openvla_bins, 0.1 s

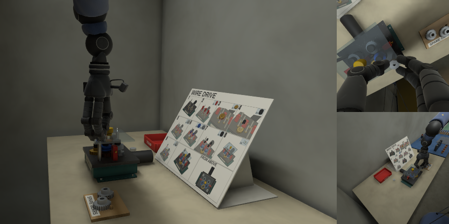R -207 64 844, -2 99 14, -20 13 -97, 14, tips 0 -19 176, 15 18 177, -15 18 177. Camera 323, 3 -99 -14

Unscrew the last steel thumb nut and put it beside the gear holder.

128 128 128 129 92 124 0 128 128 128 128 128 128 128 128 128
